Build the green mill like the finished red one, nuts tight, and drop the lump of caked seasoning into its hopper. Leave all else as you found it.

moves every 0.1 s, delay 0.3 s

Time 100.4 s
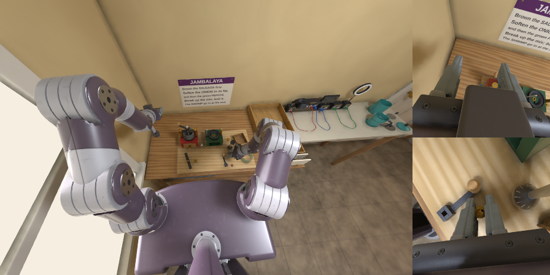C559 R544735354450585518533500594016e568619328 L434640375487558581599500516060e447546294

R500486499
R499481500
R497476501
R495474503
R489472509500500500500
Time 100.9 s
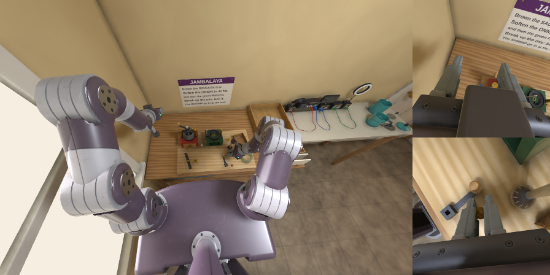C559 R544730354451585518534500594014e568614328 L434640375487558581599500516060e447546294

R482472515
R476470522500501500500
R472470526
R470470527
R469470527
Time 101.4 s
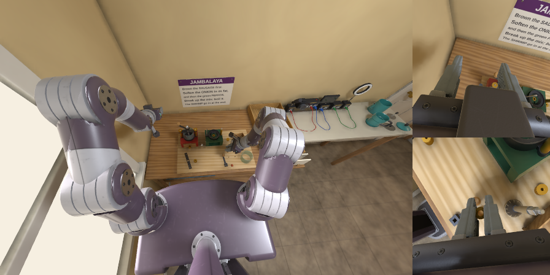C559 R537716361451585518534500594014e561601330 L434640375487558581599500516060e447546294

R470469528501501500500
R470469528
R470469527500501500500
R470470527
R473475524
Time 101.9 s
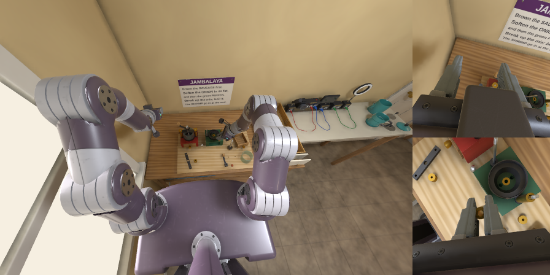C559 R522700376452585519536499593014e549589333 L434640375487558581599500516060e447546294

R477479522
R484488515
R490497509500501500500
R496502503
R499503500
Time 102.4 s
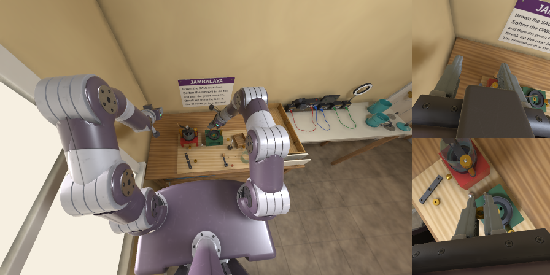C559 R509689388452586519536500593014e541585335 L434640375487558581599500516060e447546293

R501502499501500500500
hold
hold
hold
hold
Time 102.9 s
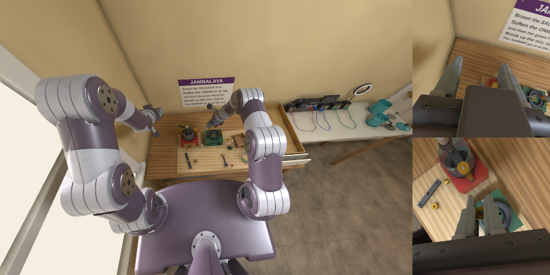C559 R507690390452586520536499593014e539586335 L434640375487558581599500516060e447546293

R497499500
R493500501500500499500
R490503502499500498500
R489505502
R492506502
R497507500
R500506499
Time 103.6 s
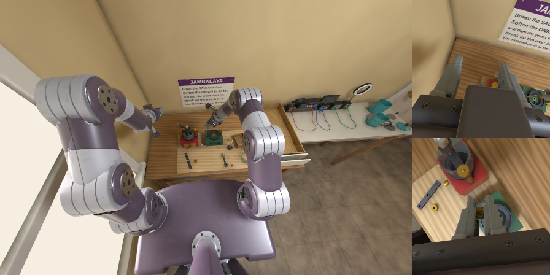C559 R504691391454587519536499593014e536588336 L434640375487558581599500516060e447546294

R501505498
R501503499
R500502499
hold
hold
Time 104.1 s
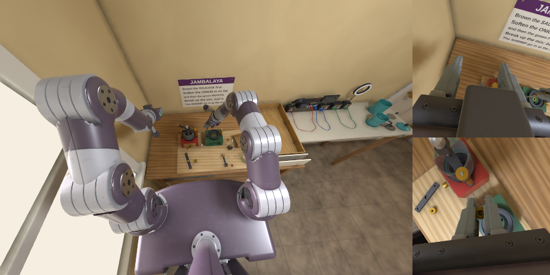C559 R503695391454587519536500593014e536591337 L434640375487558581599500516060e447546293

hold
R501502499
R501507499
R500514498
R500518498
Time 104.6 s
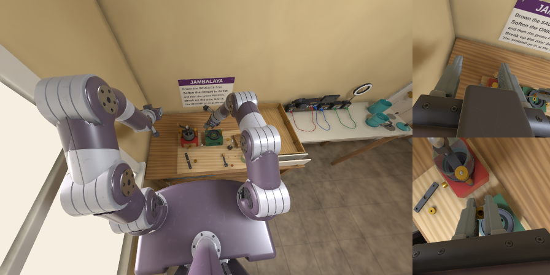C559 R503696391454587519537499593014e536592337 L434640375487558581599500516060e447546293

R500522499
R501523499
R501523499
R500521499
R500517499
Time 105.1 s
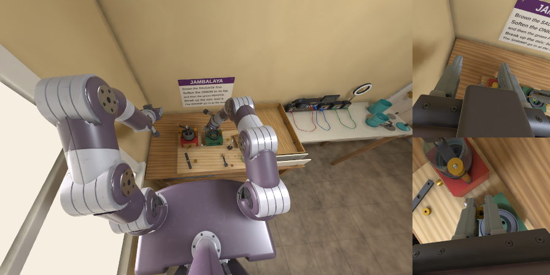C559 R503707391453587518536500593014e536601339 L434640375487558581599500516060e447546293

R500512499
R501507498
R500503498
R500500499
hold
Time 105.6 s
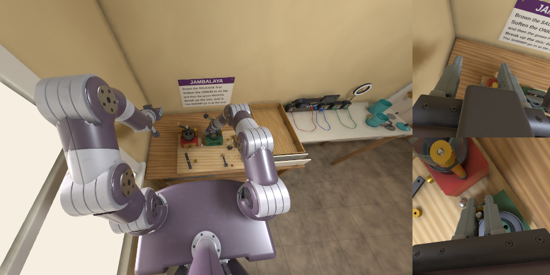C559 R503715391453587519536500593014e536609340 L434640375487558581599500516060e447546293

hold
R500501499500500500515
hold
hold
hold
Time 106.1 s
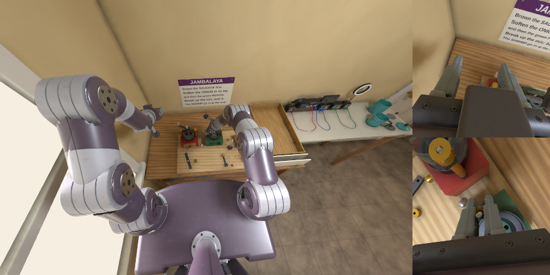C559 R503716391454587519537500593029e535610340 L434640375487558581599500516060e447546294

R501495498
R501489498
R502479498500499500503
R505470497
R512465495500498500500
